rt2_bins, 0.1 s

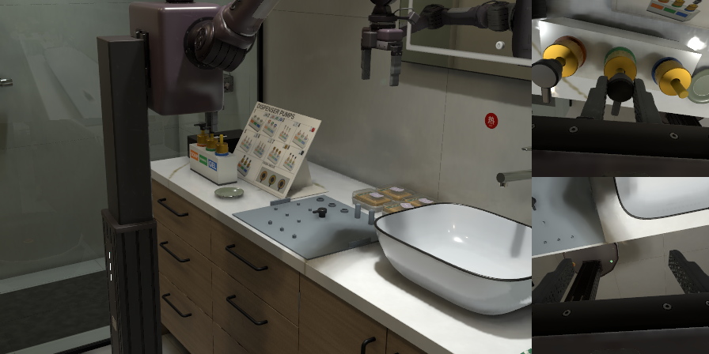R 460 -317 499, 0 0 -100, 0 -100 0, 110. L 371 613 192, 1 0 -100, 19 -98 0, 28. Base. Camera -518 -1685 746, 42 86 -29, 90 -44 0

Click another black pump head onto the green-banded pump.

0 128 128 128 128 128 128 0 128 128 129 128 128 128 212 128 128 128
